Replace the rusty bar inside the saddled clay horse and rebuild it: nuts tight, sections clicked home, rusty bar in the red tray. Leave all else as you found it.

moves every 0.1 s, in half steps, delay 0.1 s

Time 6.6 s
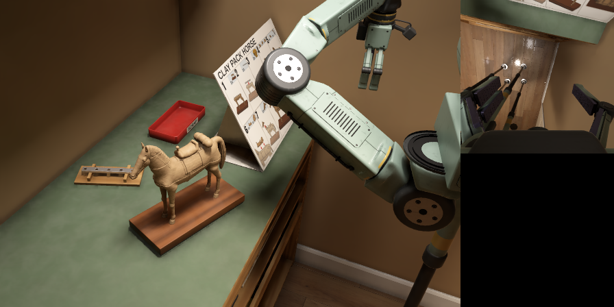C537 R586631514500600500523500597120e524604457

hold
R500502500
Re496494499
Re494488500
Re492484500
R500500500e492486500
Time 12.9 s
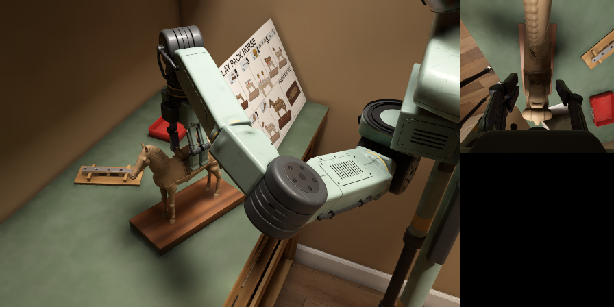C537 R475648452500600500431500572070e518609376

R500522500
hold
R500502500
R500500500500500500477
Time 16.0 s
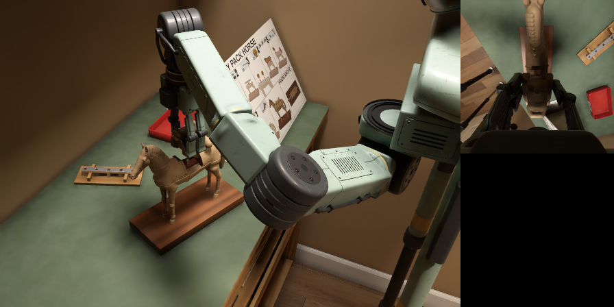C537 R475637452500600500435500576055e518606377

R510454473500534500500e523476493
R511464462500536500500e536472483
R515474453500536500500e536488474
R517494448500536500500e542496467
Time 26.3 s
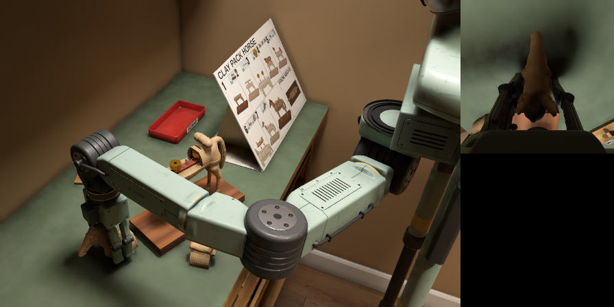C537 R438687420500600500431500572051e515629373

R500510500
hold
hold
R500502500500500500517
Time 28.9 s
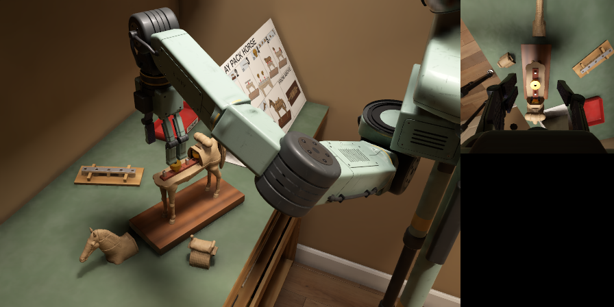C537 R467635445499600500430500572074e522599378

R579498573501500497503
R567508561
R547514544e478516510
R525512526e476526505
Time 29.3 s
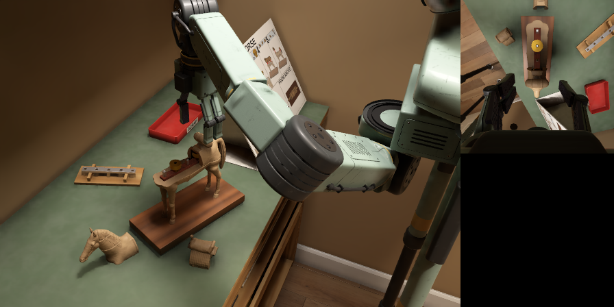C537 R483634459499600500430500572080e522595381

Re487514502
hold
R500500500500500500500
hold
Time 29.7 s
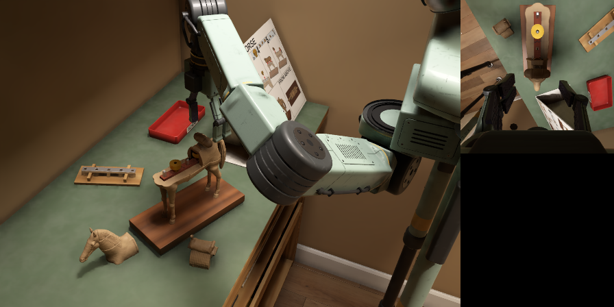C537 R487636463500600500430500572080e519598382

hold
R500526500500500500495
R500554500500500500491
R500564500
R500560500500500500496
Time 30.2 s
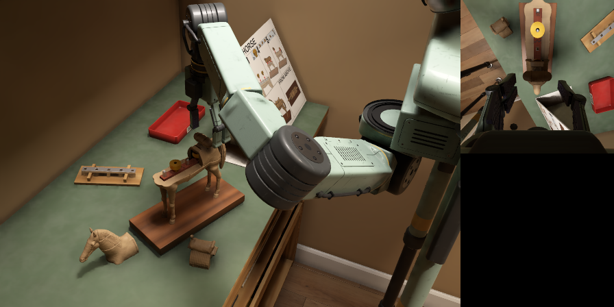C537 R486641463500600500430500572073e519601381

R500544500
R500528500
R500514500
hold
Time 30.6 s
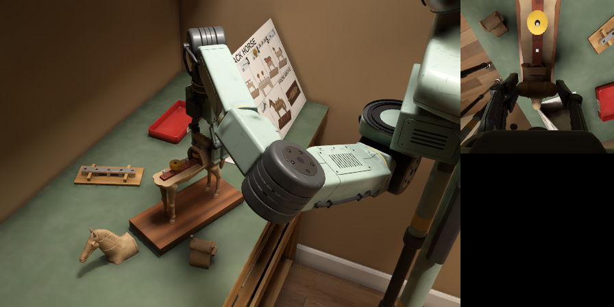C537 R487652463500600500430500572069e517605379

hold
R500498500500500500477
hold
R500500500
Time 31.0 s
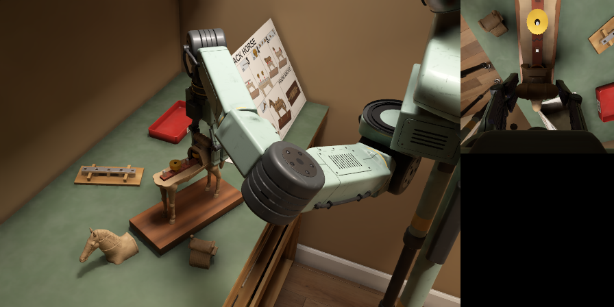C537 R486652463500600500430500572066e517605379

hold
hold
hold
hold
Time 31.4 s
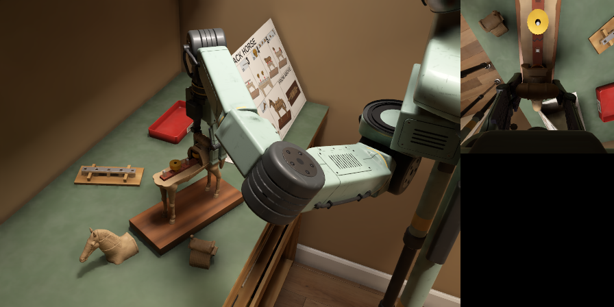C537 R487652463500600500430500572056e517605379

hold
hold
hold
R500496500
R500488500
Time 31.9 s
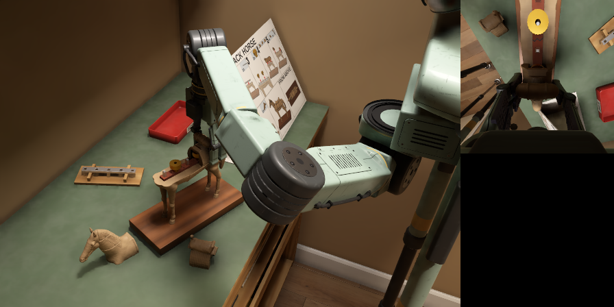C537 R487652463500600500430500572055e517605379

R500478500
R499472503
R500462500
R500456500
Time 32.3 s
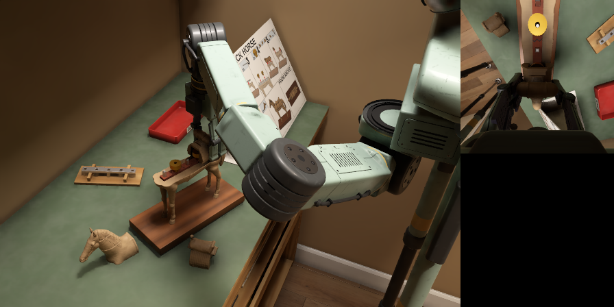C537 R487648463500600500430500572054e518604380

R500468500500500500490
hold
R500498500
hold
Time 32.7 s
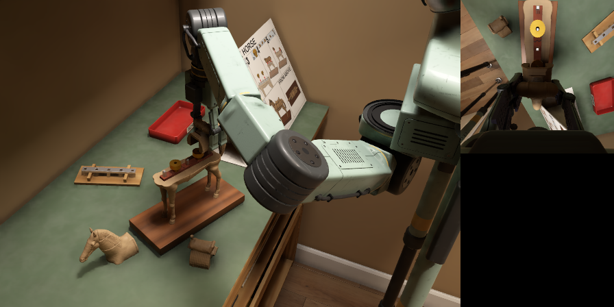C537 R487642463500600500430500572054e518601381

hold
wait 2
R497492504506504495500
R492484511512510488500
R480480523516512482500
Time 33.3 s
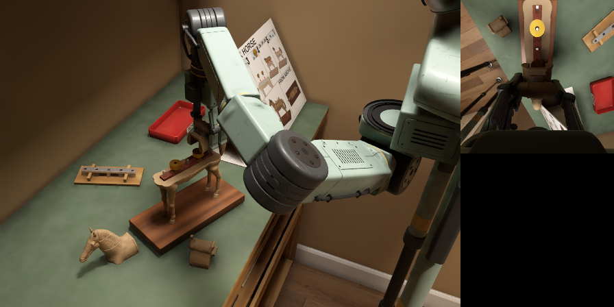C537 R486641463501600502431500573054e518602381

R464484537518514478500
R452496549520516477500
R445512557520516477500
R441534559518516476500e447540561
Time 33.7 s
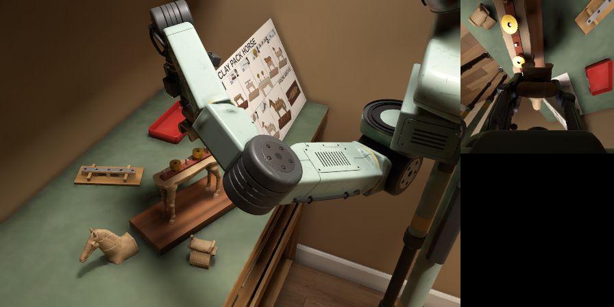C537 R479638471519597514440500580054e509609387

R441552559516516477500e455526563
R450566553515514480500e462534556
R457578545514512482500e462554551
R467588533510510484500e471562541
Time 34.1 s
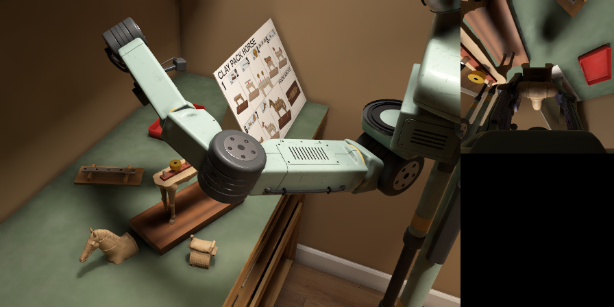C537 R467649483539590522450501587054e498617402

R476594525508508485500
R484600517508508485500
R489596510507508488500
R495578504505506491500
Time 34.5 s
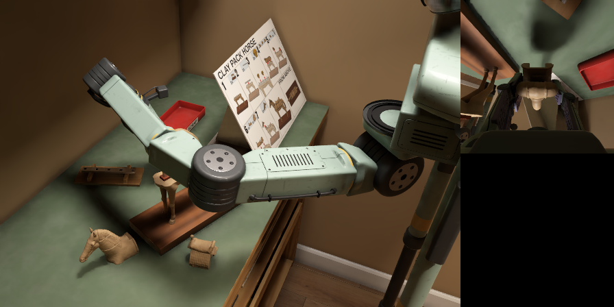C537 R461669489552582524457501590054e492631410

R499556503504504494500
R500538500
R500526500
hold
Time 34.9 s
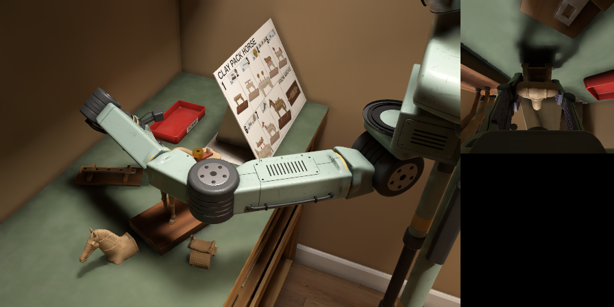C537 R461683490557578525460500592054e491640413

R500502500
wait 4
R500502500
hold
hold
R500502500500500500518
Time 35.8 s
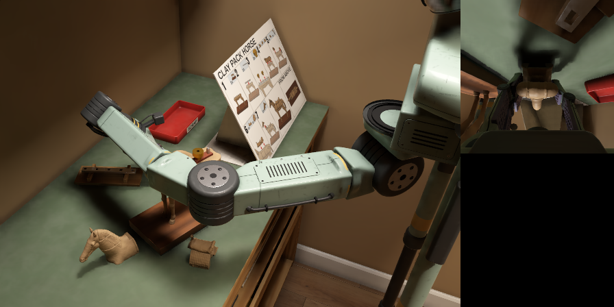C537 R461684490557578525460500592054e491641413

hold
hold
hold
R500498500
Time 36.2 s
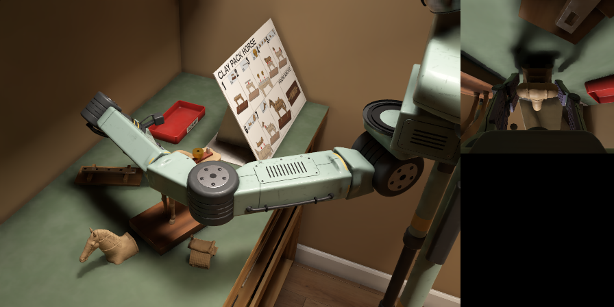C537 R461685490557578525460500592069e491641413

hold
hold
hold
R484478494
R469456486
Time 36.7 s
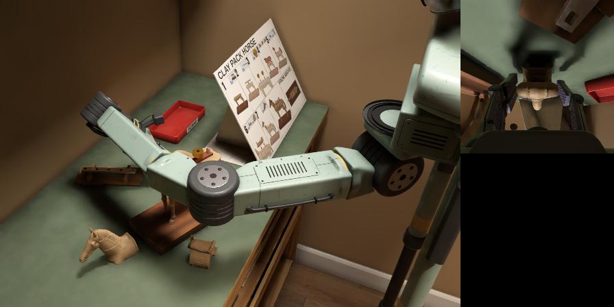C537 R461684490557578525460500592072e491641413

R465444483500502500500e495456522
R470440483499506503496e498440523
R484428485496518511500e502422523
R502412486494530516490e510402522
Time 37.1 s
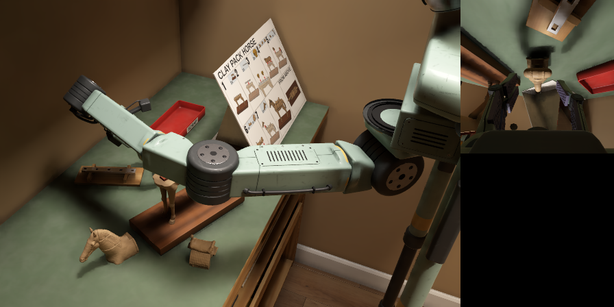C537 R453671486556580522463500593071e490632417

R521406479494540520500e520406504
R534408464494546525494
R546420452498550528500
R557432442500554529490
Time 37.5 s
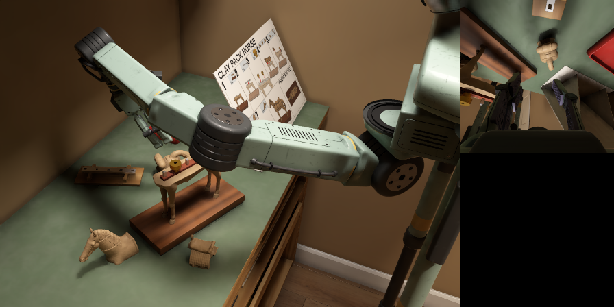C537 R459651480545589503494500600056e494613417

R564452434503556530500
R570466429506562531487
R570478429511568532500e567484393
R563488437517570532489e567508393
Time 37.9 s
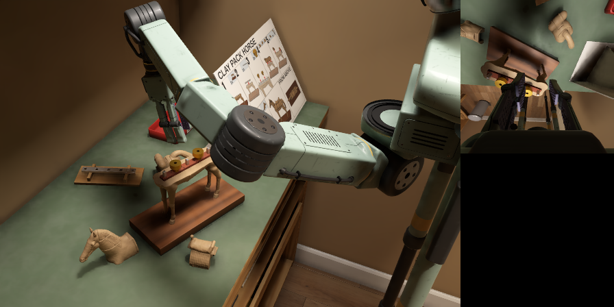C537 R473641466521597491539500592042e505602399

R542496458518562525500e550528414
R523500478516548519500
R507502492509528509500
hold
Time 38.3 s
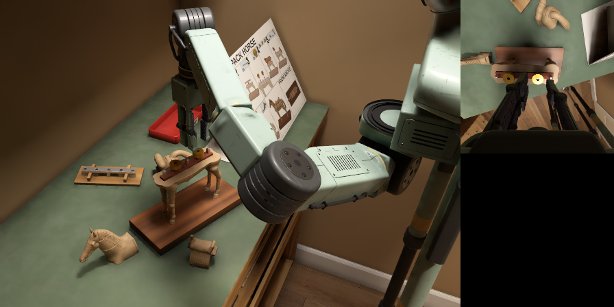C537 R481640458499600499573501569034e516606380

R500500500502500499500
hold
hold
hold
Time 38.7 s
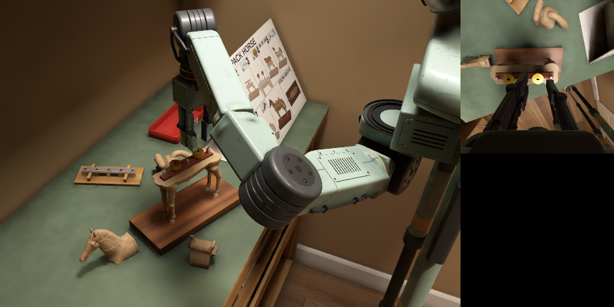C537 R481640457499600500574500568034e517607379

R501516502500496500500
R501530502500494500497
R501530502500496500500
R501522502
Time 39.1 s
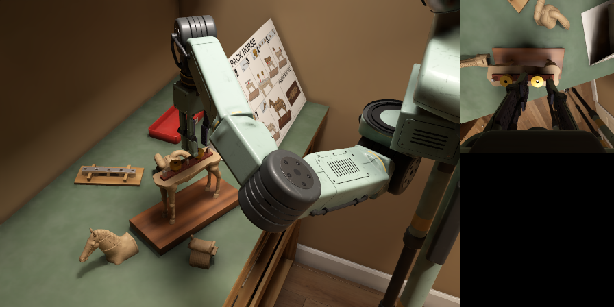C537 R481645458500600500572500570031e516609378

R500512500500498500500
hold
hold
R500500500500500500485
hold
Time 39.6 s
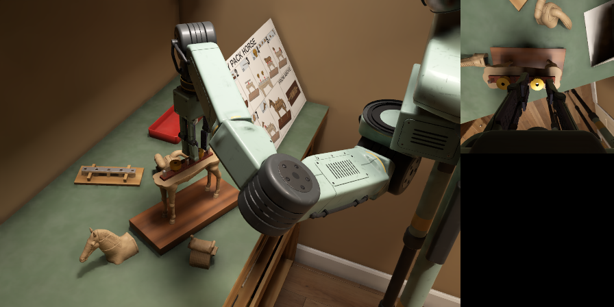C537 R481647458500600500571500570031e516610378

hold
hold
hold
hold
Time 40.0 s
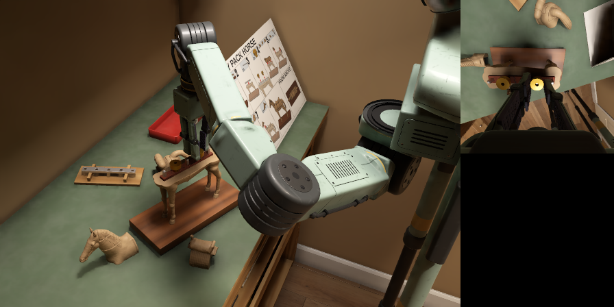C537 R481647458500600500571500570024e516610378

hold
R500500500500500500490
hold
hold
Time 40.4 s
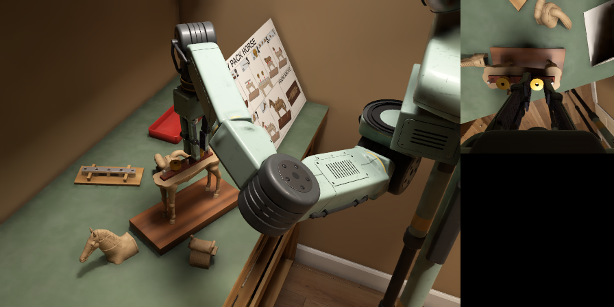C537 R481647458500600500571500570023e516610378

hold
hold
R498500501500450500500
R498500501500400500500e524454500
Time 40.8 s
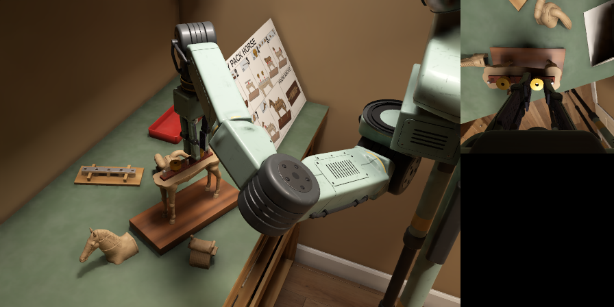C537 R481647458500600500571500570023e516610378

R498500501500382500500
R498500501500382500500e516470501
R498500501500384500500e510484502
R498500501500380500500e505492502
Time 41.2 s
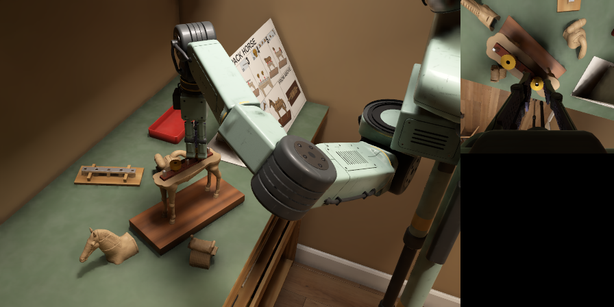C537 R481647458500600500498500600023e521602378

R498500501500384500500e498502501
R498500501500384500500e496502502
R498500501500382500500e498500501
R498500501499382498500e499498503
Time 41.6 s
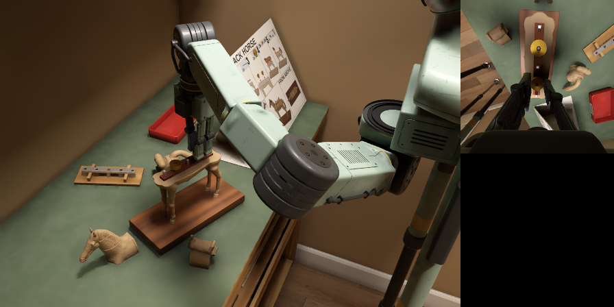C537 R481647458500600500421499561023e521601378

R498500501499384498500e501496502
R498500501500382500500e498500501
R498500501500380500500e496506500
R498500501500384500500e496504502
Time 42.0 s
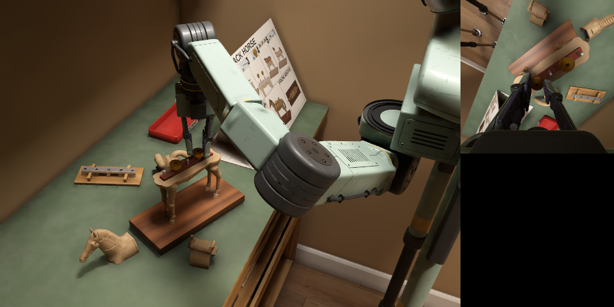C537 R481647457500600500403500475023e522600378

R498500501500382500500e500500500
R498500501500382500500e500500500
R498500501500382500500e503496501
R498500501500380500500e501498502
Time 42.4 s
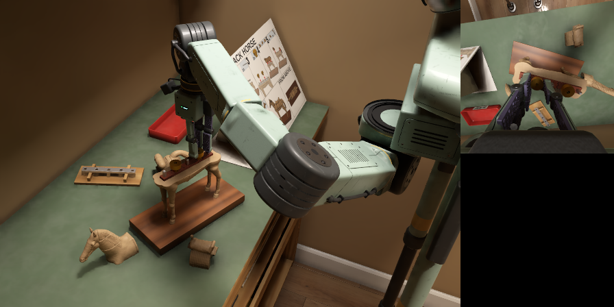C537 R481647457500600500458500409023e522601378

R498500501500380500500e496506500
R498500501498384501500e496502502
R498498501498382501500e499498503
R498498501500384500500e499498503
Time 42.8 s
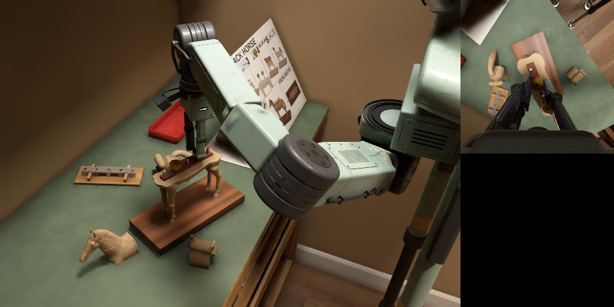C537 R482647458500600500546500411023e522601378

R498498501500380500500e504488505
R498498501500388500515e501496502
R498498501500434500509e494508501
R498500501499476498500
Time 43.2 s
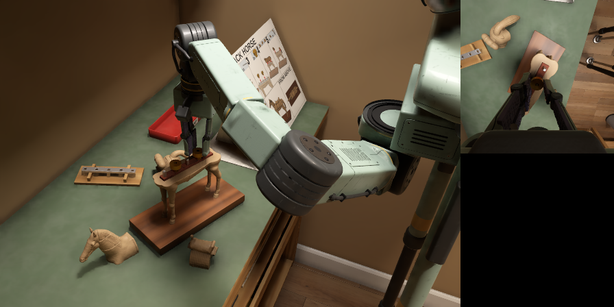C537 R481647458500600501597501477025e522600378

hold
R502500499498508501500
R502500499500550500500
R500500500500594500500
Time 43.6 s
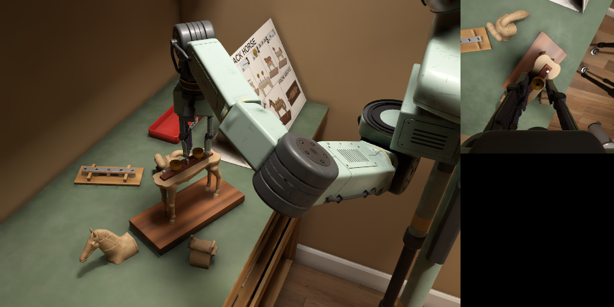C537 R481646458500600500599500485032e521600378

R498502501500612500500
R500502500500618500500e483530501
R500500500500618500500e491518500
R500500500500618500500e498502501
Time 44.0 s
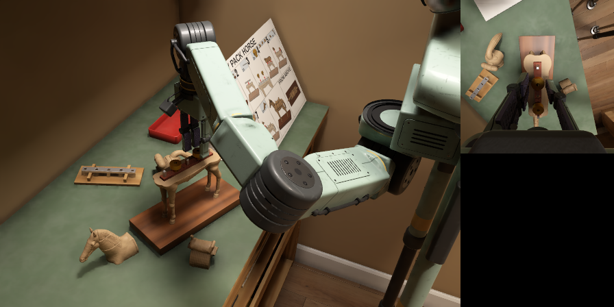C537 R481647458500600500559500419032e517609378

R498500501500616500500e504490500
R500500500500616500500e498502501
R500500500500618500500e501502497
R500502500502618499500e501502497
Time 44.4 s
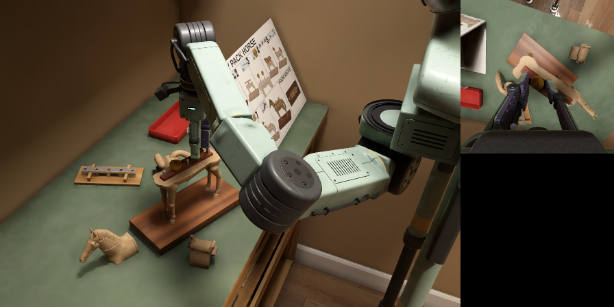C537 R481647458500600500474500404032e516609378

R500500500502616499500e500502500
R498500501500618500500e504494498
R498500501501618502500e500500500
R500500500500620500500e500500500
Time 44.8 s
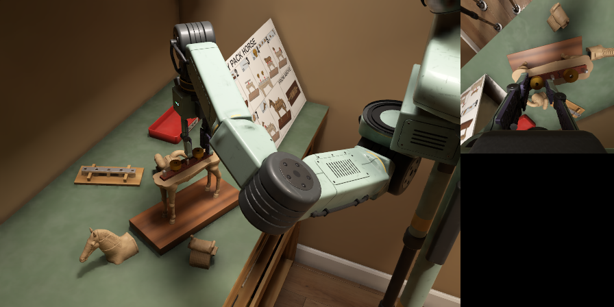C537 R481647458500600500408500460032e517609378

R500500500500620500500e500500500
R501500502500618500500e496504502
R503500501500618500500e500500500
R500500500500616500500e502498499
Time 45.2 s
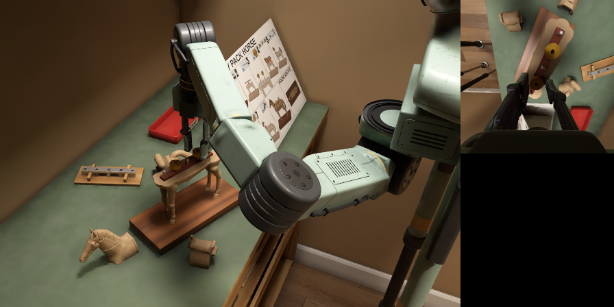C537 R481647458500600500412500548032e516610378

R500500500500618500500e502498499
R500500500502616499500e502498499
R500500500500618500500e497506499
R500500500500618500500e500500500
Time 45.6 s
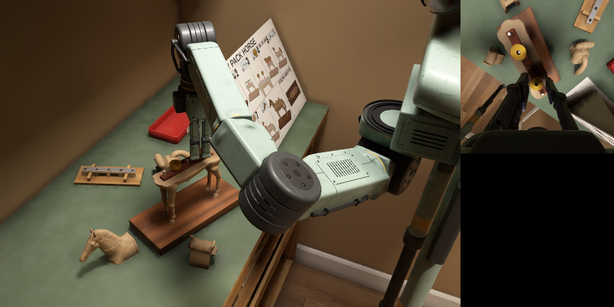C537 R481647458500600500481500598032e517609378

R500502500500620500500e496510500
R500500500500612500484e490516502
R500500500500568500500e496508500
R502500499500522500500
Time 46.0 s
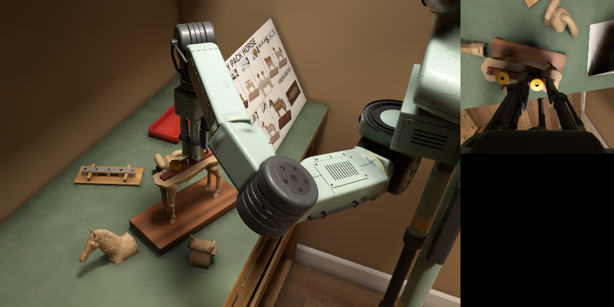C537 R481647458500600500564500577031e515611378

R502500499500504500500
hold
hold
hold
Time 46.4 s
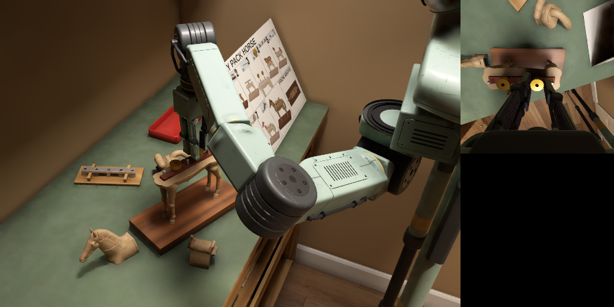C537 R481647458500600500572500570023e515612378

R502500499500500500490
R502500499500490500500
R500500500499450498500
R500500500499406498500
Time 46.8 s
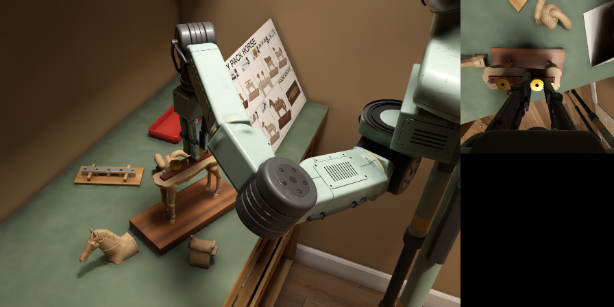C537 R481647458499600501570500572023e516611378

R500500500500384500500e531444501
R500500500500382500500e528450502
R500500500500380500500e514474502
R501500502499384498500e503492501
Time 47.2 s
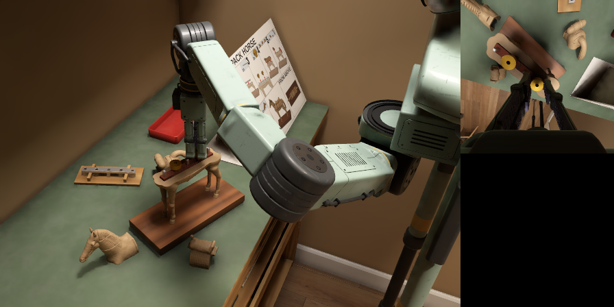C537 R481647458500600500497500600023e521602378

R501500502499384498500e501494502
R501500502500382500500e499500503
R501500502500382500500e495508503
R501500502499382498500e495504503
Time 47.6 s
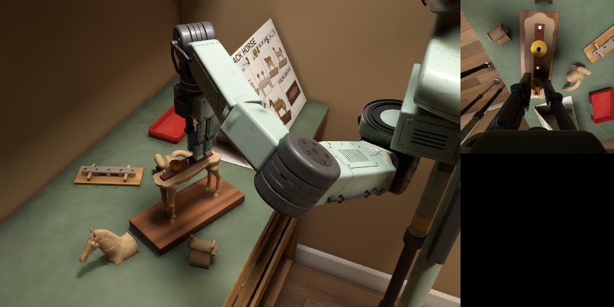C537 R481647457499600500421499561023e522600378

R499500503499384498500e496500502
R499500503500382500500e498500501
R499500503500380500500e501496502
R499500503500384500500e500500500
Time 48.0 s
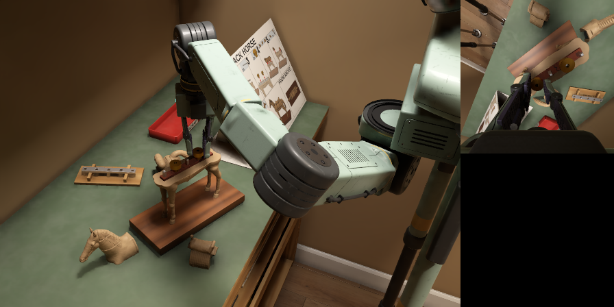C537 R481647457500600499403500475023e521600378

R499500503501382502500e496508500
R497500504501382502500e497506499
R497498504501382502500e500500500
R496498502501382502500e500500500
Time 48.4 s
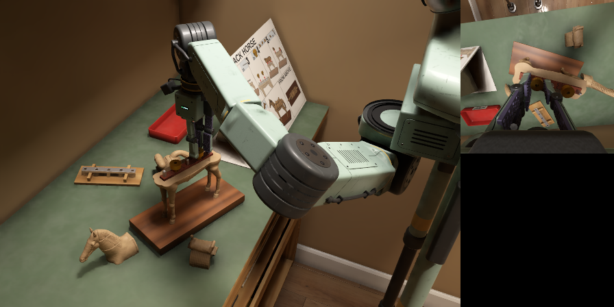C537 R482647457500600500459500409023e521601378

R496498502500384500500e503494501
R496498502498384501500e501496502
R498498501498382501500e496506500
R498498501498382501500e498502501
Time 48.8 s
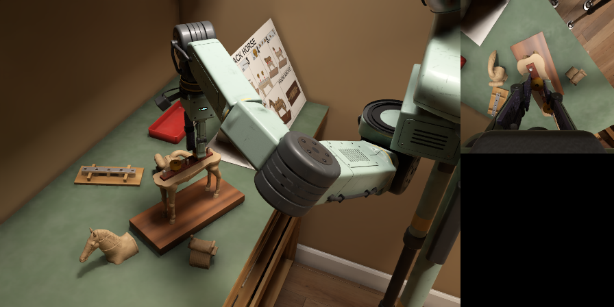C537 R482647458501600500545500411023e522600378

R497498499498380501500e501496502
R497498499498390501500
R497498499500432500500e511478504
R499498498500474500500
